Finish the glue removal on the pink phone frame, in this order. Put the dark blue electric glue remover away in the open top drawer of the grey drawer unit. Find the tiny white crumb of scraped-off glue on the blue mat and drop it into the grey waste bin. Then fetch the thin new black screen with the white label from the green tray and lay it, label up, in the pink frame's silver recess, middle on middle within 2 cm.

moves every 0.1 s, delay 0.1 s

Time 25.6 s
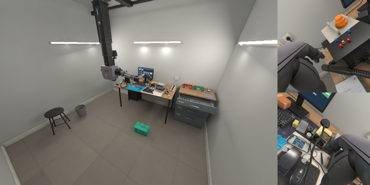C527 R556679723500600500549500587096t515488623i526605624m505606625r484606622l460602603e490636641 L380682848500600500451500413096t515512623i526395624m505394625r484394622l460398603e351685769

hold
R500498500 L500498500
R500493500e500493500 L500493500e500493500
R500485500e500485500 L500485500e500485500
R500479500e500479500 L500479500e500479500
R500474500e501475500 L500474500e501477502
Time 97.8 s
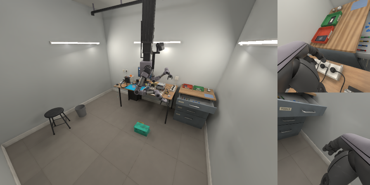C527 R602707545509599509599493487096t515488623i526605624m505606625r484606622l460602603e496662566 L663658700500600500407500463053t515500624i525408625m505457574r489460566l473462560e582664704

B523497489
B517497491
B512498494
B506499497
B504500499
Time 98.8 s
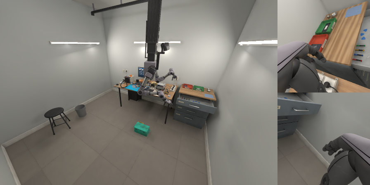C527 R615708539509599508598493483096t515488623i526605624m505606625r484606622l460602603e510662563 L683658691500600500406500467053t515500624i525408625m505457574r489460566l473462560e602664699

B545518500
B551520500
B555521500
B560523500
B564525500
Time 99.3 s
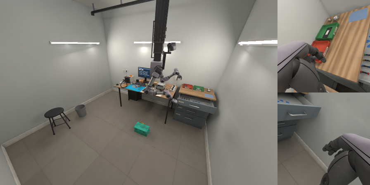C527 R641708541509599508598493483096t515488623i526605624m505606625r484606622l460602603e536662566 L709658694500600500406500467053t515500624i525408625m505457574r489460566l473462560e628664701

B566526499
B566526499
B568526500
B566525500
B564525500
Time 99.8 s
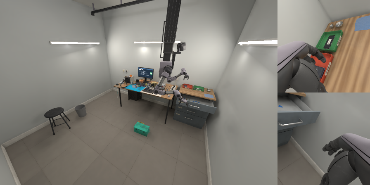C527 R678708545509599508598493483096t515488623i526605624m505606625r484606622l460602603e574662570 L746658697500600500406500467053t515500624i525408625m505457574r489460566l473462560e665664705

B561524500
B559523500
B554521500
B549519500
B542517500
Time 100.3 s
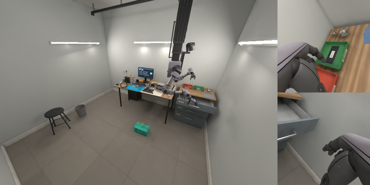C527 R713707548509599508598493483096t515488623i526605624m505606625r484606622l460602603e608662573 L781658701500600500406500467053t515500624i525408625m505457574r489460566l473462560e700664709

B536514500
B529511500
B521508500
B513505500
hold
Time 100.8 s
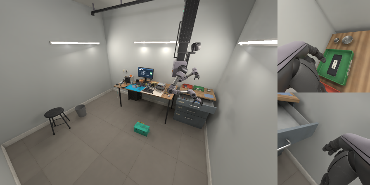C527 R733707550509599508598493483096t515488623i526605624m505606625r484606622l460602603e627662575 L801658702500600500406500467053t515500624i525408625m505457574r489460566l473462560e719664710

hold
hold
hold
hold
hold
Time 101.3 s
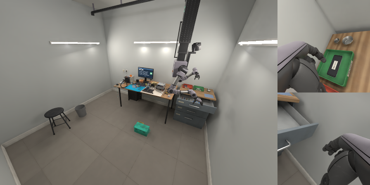C527 R733708550509599508598493483096t515488623i526605624m505606625r484606622l460602603e628662575 L801658703500600500406500467053t515500624i525408625m505457574r489460566l473462560e720664711

hold
L507507504500496500500
L516514508500492500500
L524521512500487500500
L530526515500484500500
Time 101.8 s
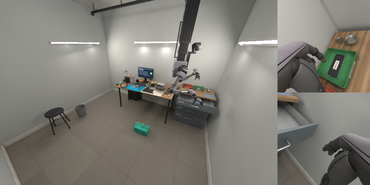C527 R733708550509599508598493483096t515488623i526605624m505606625r484606622l460602603e629662575 L806662705499600500408499460053t515500624i525408625m505457574r489460566l473462560e721664710

L534533517500482500500
L536536518501481499500
L536538517501481499500
L536540517500481499500
L534542517501483499500
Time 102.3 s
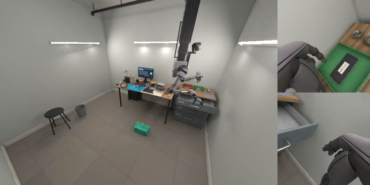C527 R733708550509599508598493483096t515488623i526605624m505606625r484606622l460602603e629662575 L824680714499600499427499432053t515500624i525408625m505457574r489460566l473462560e729662706

L532542516501484499500
L529541514501486499500
L525537512501489499500
L519531509500492499500
L514524506500494499500
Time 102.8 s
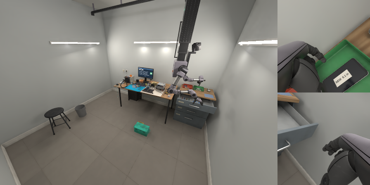C527 R733708550509599508598493483096t515488623i526605624m505606625r484606622l460602603e629662576 L839701722499600500446499416053t515500624i525408625m505457574r489460566l473462560e743655700

L507514503
hold
hold
L500500500
L501501500
